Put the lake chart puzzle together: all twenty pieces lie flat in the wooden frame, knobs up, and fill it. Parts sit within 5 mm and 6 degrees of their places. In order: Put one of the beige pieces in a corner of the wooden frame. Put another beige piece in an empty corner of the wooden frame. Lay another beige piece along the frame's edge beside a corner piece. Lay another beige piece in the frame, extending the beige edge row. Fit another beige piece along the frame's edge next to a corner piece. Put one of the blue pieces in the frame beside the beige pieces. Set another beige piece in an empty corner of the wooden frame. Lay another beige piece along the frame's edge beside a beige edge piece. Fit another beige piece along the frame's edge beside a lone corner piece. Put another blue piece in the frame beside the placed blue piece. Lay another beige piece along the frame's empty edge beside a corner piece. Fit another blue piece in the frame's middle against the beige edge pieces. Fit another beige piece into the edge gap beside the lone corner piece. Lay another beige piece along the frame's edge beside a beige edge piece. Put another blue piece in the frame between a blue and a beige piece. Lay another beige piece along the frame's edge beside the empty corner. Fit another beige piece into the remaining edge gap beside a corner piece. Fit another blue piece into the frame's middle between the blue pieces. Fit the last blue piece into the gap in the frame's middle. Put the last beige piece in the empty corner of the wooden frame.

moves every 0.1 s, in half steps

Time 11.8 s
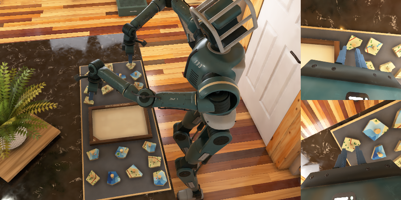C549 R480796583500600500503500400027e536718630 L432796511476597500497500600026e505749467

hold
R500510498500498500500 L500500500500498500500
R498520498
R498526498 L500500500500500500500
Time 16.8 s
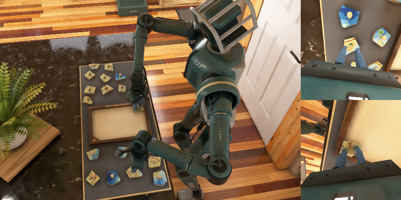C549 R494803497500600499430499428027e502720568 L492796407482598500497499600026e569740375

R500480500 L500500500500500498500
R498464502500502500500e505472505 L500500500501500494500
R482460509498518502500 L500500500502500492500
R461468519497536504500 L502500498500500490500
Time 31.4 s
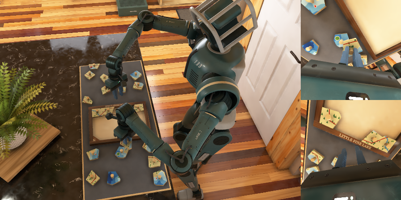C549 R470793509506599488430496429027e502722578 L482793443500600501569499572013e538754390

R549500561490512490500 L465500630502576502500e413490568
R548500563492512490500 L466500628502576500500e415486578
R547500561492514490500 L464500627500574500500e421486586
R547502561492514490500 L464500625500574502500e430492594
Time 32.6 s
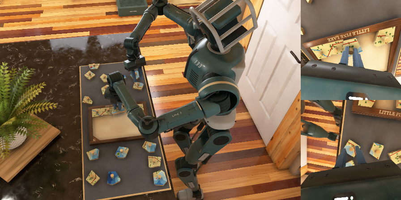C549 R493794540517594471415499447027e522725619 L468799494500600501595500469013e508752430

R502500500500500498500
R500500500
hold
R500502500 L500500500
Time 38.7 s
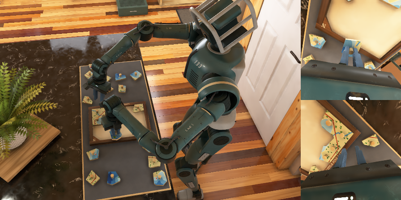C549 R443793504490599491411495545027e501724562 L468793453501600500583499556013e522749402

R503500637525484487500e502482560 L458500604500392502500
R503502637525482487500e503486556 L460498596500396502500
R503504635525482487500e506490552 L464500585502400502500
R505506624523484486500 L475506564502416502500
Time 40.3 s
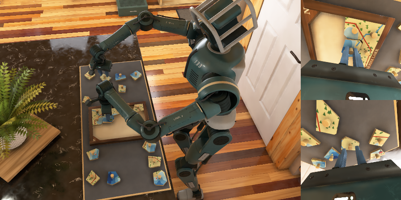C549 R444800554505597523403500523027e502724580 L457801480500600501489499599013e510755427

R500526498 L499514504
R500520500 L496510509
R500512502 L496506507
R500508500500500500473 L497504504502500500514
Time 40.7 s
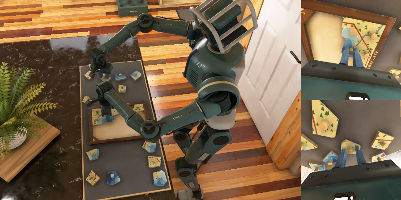C549 R444804554505597523403500523027e502726580 L456803482500600501489499599013e510756428

hold
hold
hold
R500496500 L500498500
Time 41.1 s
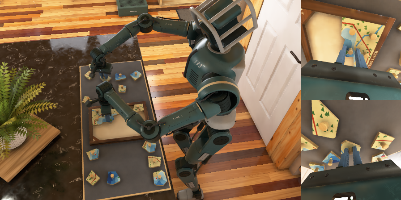C549 R444804554505597523403500523013e502727579 L456804482500600502489498599027e510756428

R500472500 L500480500
R502448498500502500500 L500462498
R511444488500512500500 L499458485
R520454471500528498500 L496468469498498500500
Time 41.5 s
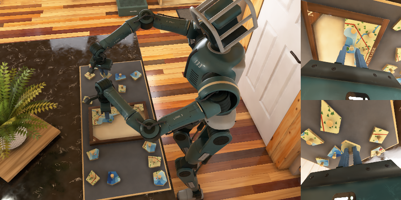C549 R446795552506597523404500529013e503722580 L456796480500600502489498599027e509754427

R534470444500548498500 L494480450
R547486420500564500500e497484467 L491488435
R561494400502574500500 L490494420500498500500
R570498386500580500500 L489498412
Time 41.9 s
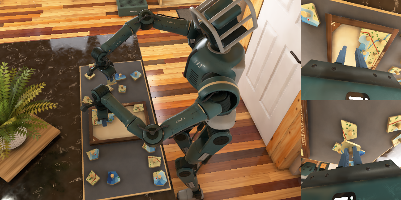C549 R457792534517597517429500571013e502718574 L454794465500600501488499599027e512751419

R573500380500582500500 L490502410
R572500380500584500500 L490502410500498500500
R570500379500584500500 L490500410
R570500379498584500500e503486458 L488500410500498500500
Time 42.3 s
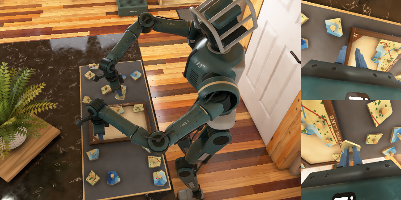C549 R473792508524597504484500599013e502717566 L452795445500600501487499599027e517750410

R570500379498584500500 L488500410
R570500379500584500500 L488500410
R568500379500584500500 L488500410500498500500
R565500381500582500500 L490502410
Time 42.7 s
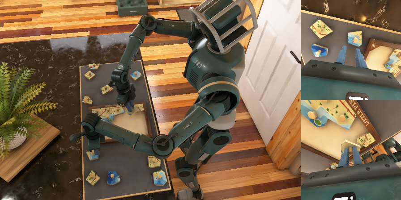C549 R488792482522597490544500590013e504713555 L449795425500600502486498599027e520748404

R559500390498580500500 L489504412498498500500
R553500403498578500500 L489504412498498500500
R537506428500564500500e517488455 L490506418
R526514450500548500500e511500467 L491504427
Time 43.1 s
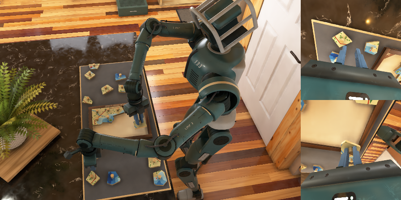C549 R499793463514597480583500556013e508709542 L447796407500600501485499599027e522746402

R514526472498528500500e501516486 L491504445500498500500
R504534489500512502500e493530494 L495502464
R501526496 L498502481
L497500493498500502500
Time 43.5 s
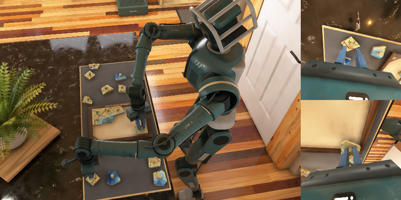C549 R500798461512597479588500548013e508713540 L446796400500600501484499599027e521744403

hold
hold
hold
hold
R500504500498500498500 L502514500
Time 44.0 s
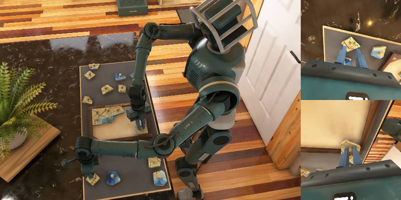C549 R500798461512597479587500549013e508713540 L446796400500600500484499599027e521744403

R500510500499500496500 L502526502502500500500
R498516500499500496500 L500532502
R500516500 L498532500
R505514497 L500526500
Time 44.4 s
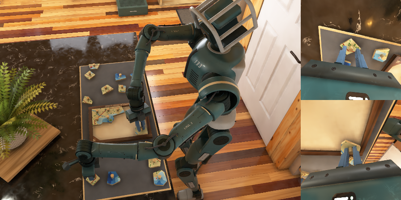C549 R500801461514596478587498549013e507716540 L446803400500600501484499599027e521747403

R507510495e498514502 L500520500
R505506497e495518503 L500514500
R502504498500500500514e495516503 L500508500500500500473
Re498508502
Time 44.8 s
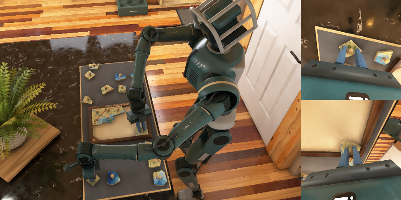C549 R501802460514597478587499549014e506719540 L446806400500600501484499599022e521748404

R500502498
hold
R500498500 L500496500
R500480500 L500474500
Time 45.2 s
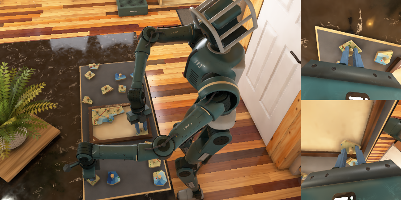C549 R501802460514597478587499549027e506719540 L446806400500600501484499599013e521748403

R497462504 L500450502500502500500
R488458518502500500500 L501444515500518500500
R477466534504498503500 L500454529500536498500
R460480557505498503500 L500472551498560498500
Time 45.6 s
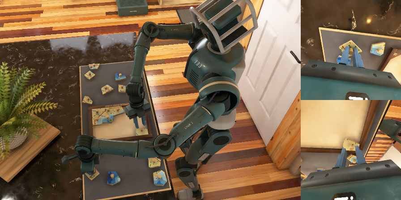C549 R498795464513597479587499549027e506714544 L446795403500600501497499600013e521744402

R443490578507498504500 L499484575500582500500
R434496595509498506500 L500494598500598500500
R428498602509498506500 L502500611500604500500
R425500605509498506500 L501502615500606500500
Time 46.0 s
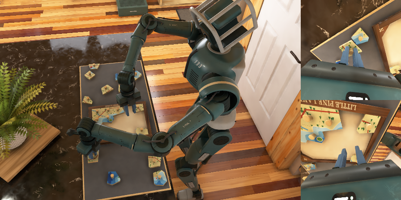C549 R484793483509598485586500550027e504712557 L446793423500600500562500578013e519744405

R425502607509498506500 L501500613500606500500
R425502605509498506500 L499498614500608500500
R425502605509498506500 L499500614502608500500e470504549
R425504605509498504500 L499500606502604498500e473506552
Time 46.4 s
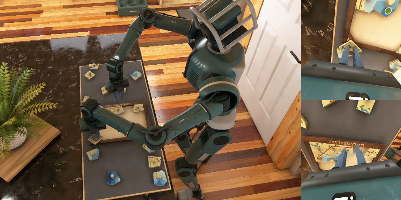C549 R468793505505600491586500552027e503712570 L446793448500600501600500509013e513745414

R425506605509498504500 L502502592500598500500
R431506596509498506500 L500506569500582500500
R440506586509498506500 L500512549502560500500
R454506564507498506500 L501526527502534500500
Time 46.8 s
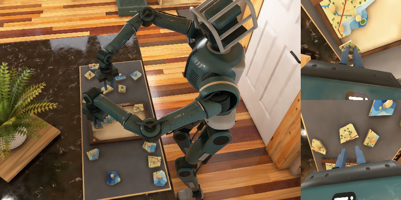C549 R453795526502600498585500553027e503715577 L446794464500600501587501450013e509745422

R467504542 L500536510500514500500
R481500523502500502500 L500526502
hold
L500500500500500500500
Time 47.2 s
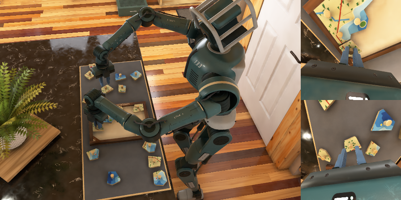C549 R448795532500600499585500553027e503716579 L446799465500600501583501445013e509747423

hold
L500500500
hold
R500508498 L500502500
R500520498 L500506500
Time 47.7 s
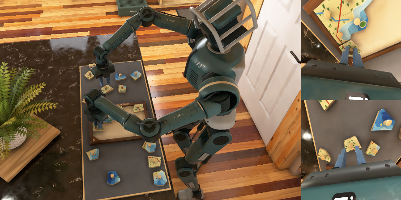C549 R448796532500600499585501553027e503717578 L446800465500600501583501445013e509747423

R498530500 L500512500
R498532500 L500516500
R500528500 L498516500
R500522500 L496510501
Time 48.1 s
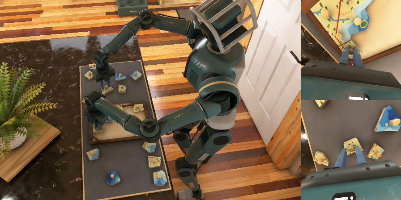C549 R448802532500600499585500553027e502720577 L446803465500600501583500445013e509749424

R500516502 L495506503
R500510502 L498506502
R500506500500500498473 L498504500498500500514
L498502500
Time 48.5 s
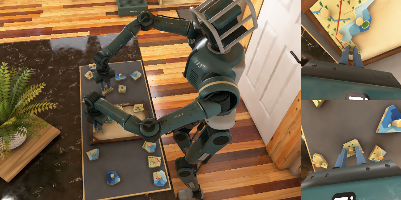C549 R448805532500600500585500553022e502722577 L446804465500600501584500445014e509749425

hold
hold
hold
hold
R500486500 L500490500
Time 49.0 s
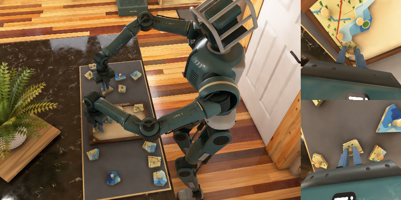C549 R448805532501600500585500553013e502722577 L445804466500600500583500445027e509749425

R500460500 L500470500
R505446495500498500500 L501458496
R513448484500490500500 L500460490
R527462469500480500500 L500472480
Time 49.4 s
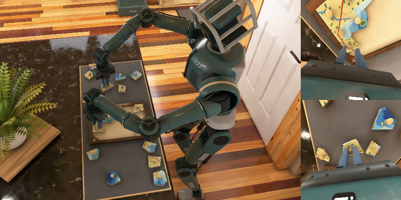C549 R449795531500600500583500556013e503716578 L445797465500600500583500445027e508746424

R543478450500472500500 L498484471502502500500
R557490432500466500500e503474476 L497494463
R568498418500460500500 L498498459
R573500411500458500500 L497500454
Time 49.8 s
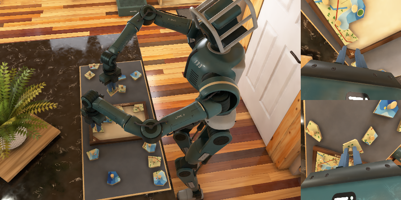C549 R461792517500600500566500575013e504711574 L445794457500600501583501444027e510745419

R576500409500458500500 L497500456500502500500
R573500411500458500500 L497500456
R575500411500458498500 L497500454
R576500409498458498500 L497502454500502500500
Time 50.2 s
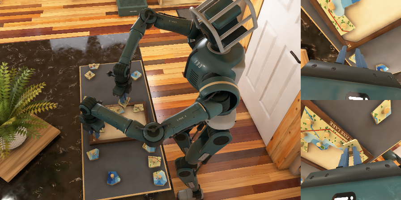C549 R478792498500600500540500592013e504709563 L444794447500600501582501443027e512744415

R576500409498458500500 L497502454
R573500415498460500500 L497504454
R565500421500460500500 L499504457
R552504435500464500500 L498506459500502500500
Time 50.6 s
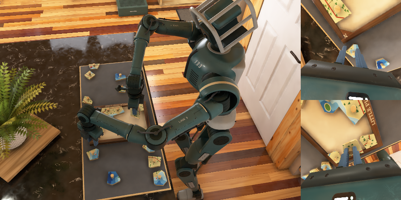C549 R493792479500600500509500600013e506710549 L443795437500600501582501443027e514744411

R538510453500472500500 L498506461
R524520472498482500500 L496504469
R513532486498492500500 L499504477
R505532495 L498502487
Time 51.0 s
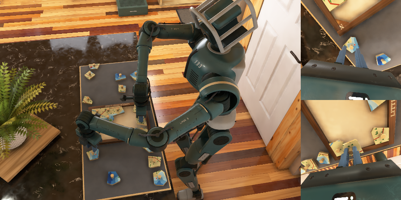C549 R500796472500600500495500600013e507714542 L443796431500600501581501442027e515744410

L499502494
R500504500
R500500502
hold
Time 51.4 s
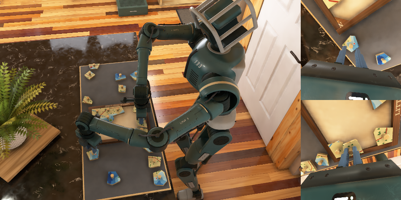C549 R500799472500600499495501600013e506715542 L443796430500600501581501442027e515744409

hold
R498504500 L500514500498500500500
R498508500 L500528500
R500514500 L500534500
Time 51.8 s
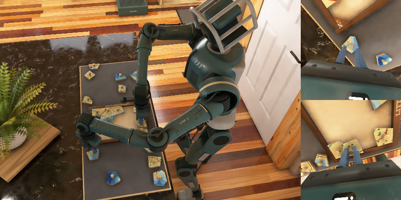C549 R499800472500600499495501600013e506716542 L443799430500600500581500442027e515745410

R500516500 L498530498
R505512497 L500524498
R505508495 L500518500
R505506497 L500512500
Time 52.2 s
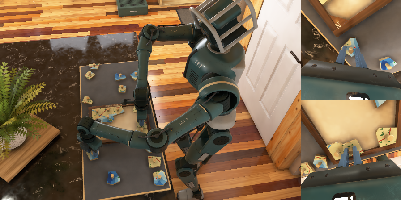C549 R500802471500600499495501600013e506717541 L443805430500600500581500442027e516747410

R500506498500500500514 L500508500500500500473
hold
hold
hold
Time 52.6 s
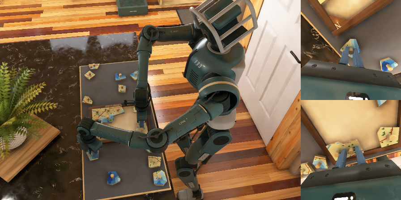C549 R500803471500600499495501600027e506718540 L443806430500600500581500442014e516747411

R500496500 L500496500
R500480500 L500474500
R499462504 L500450502500498500500
R492458517502502502500 L504444509500486500500
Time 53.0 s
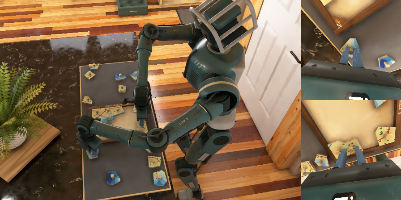C549 R500799471500600499495501600027e507715542 L443800430500600500582500442013e515745410

R485464536501502506500 L508454520500472500500
R472478559500504510500 L514470540500452500500
R463490582502506513500 L521484557500434498500
R456496597502506513500 L526494571500422498500
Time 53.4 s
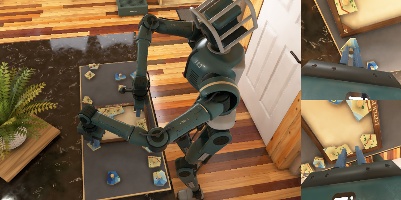C549 R494794483493600500498500600027e506708552 L446793438500600500596500473013e515743410

R452498606502508513500e502466580 L529500579500416500500
R451500608501508515500 L530502584500414500500
R451500610501506515500 L530500584500412500500
R449500610501506515500 L529500577500414500500e491522525
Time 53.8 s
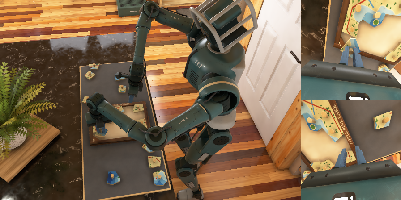C549 R485793504484599501502499600027e507702570 L451793453501600501596499528013e514747413

R449502608501506515500 L525502566500420500500
R455504599501506515500e514504580 L520508551502434500500
R462506588502506513500e512518580 L513514535502450500500
R470506569500506510500e511526568 L506526520500472500500
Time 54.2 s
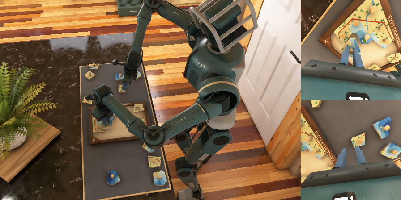C549 R474794526473596502507500600027e510702588 L457794466500600501568499573013e513751417

R478506547500504508500e508526551 L502536509500488500500
R489502524e503520525 L500526502
Re501506506
R500500500 L500500500
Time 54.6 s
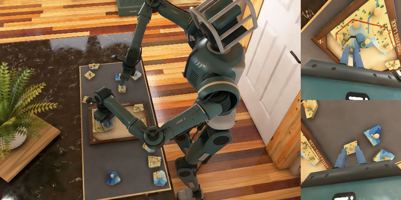C549 R470795535469595503509500600027e511706595 L457799468500600501561499579013e513753418

hold
hold
hold
R498514498 L500504500498500500500
R498526498498500500500 L500508500
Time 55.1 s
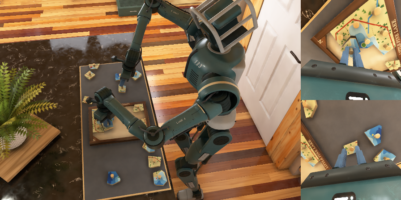C549 R470797534469595503509500600027e511707595 L457800468500600501561499579013e513753418

R500532500 L500514500
R500530502 L500516500
R500526500 L495514503
R500520500e494520499 L493510505
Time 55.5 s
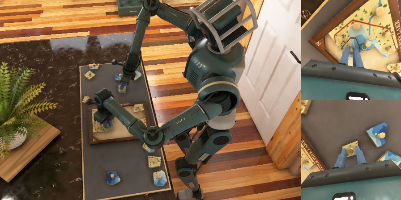C549 R470803534469595502509501600027e509711594 L456803469501600501561499579013e513754419

R500514500e496524507 L495506503
R500508500500500500473e498520508 L498504502500500500514
Re499510504
L500502500
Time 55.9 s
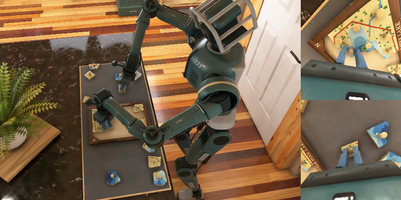C549 R470804534469595502509501600014e509714596 L456804469501600501561499579027e513754420

hold
R500496500 L500496500
R500474500 L500478500
R500450498500498500500 L502460498
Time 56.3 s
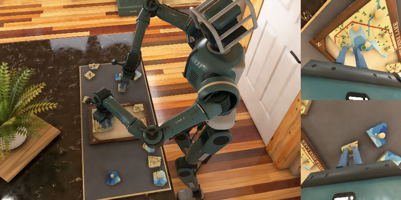C549 R470800534469595502509501600013e509713596 L456801469501600501561499579027e512754420

R503444484500488500500 L515456485
R505454464500474500500 L531464468
R509472435500456500500 L550478443
R515486405500440500500 L568490426500498500500
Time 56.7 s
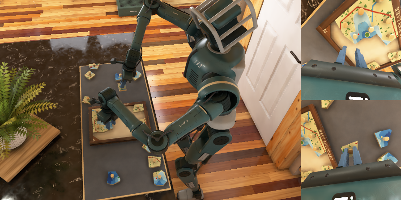C549 R472792524469595494484501599013e510709595 L464794460500600501561500579027e516751411

R520494382500430500500e476504436 L584498411
R523498368500424500500e475508423 L591500404
R526500362500422500500e476518418 L594502399
R526502362500422500500e479530414 L594502399500498498500
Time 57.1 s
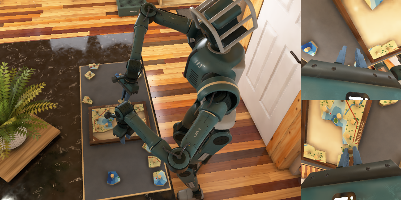C549 R477792496477595480434500575013e504711579 L484794439499600500560500580027e535750391

R526500364498422500500e483536413 L596502401
R527500367498422500500 L596502401
R527500377498424502500 L594504399500498498500
R524502391498428502500 L594506401
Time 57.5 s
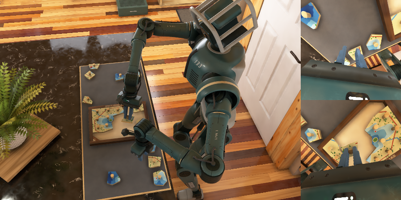C549 R484792468492595470404501526013e502720559 L504794417500600500559500581027e563739376

R517506416498442500500 L588506410
R514514444500456500500 L578506420
R506526471500474502500 L558504438
R502534488500490502500 L539502457
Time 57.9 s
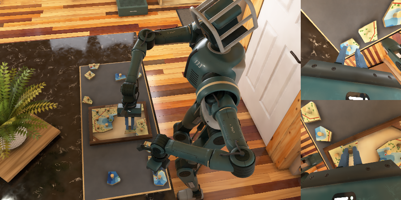C549 R486796457500595469400500499013e503728547 L519795402500600500559500581027e586723375

R498526498 L521502478
R500510498 L507502493500498500500
hold
L498500500
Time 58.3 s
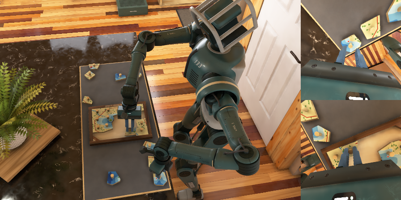C549 R486798457500595469400500499013e504730546 L521796400500600501558500581027e589720375

L498502500
R498504502500498498500 L498514498
R498508502 L498526498
R500512500 L498530500502500498500
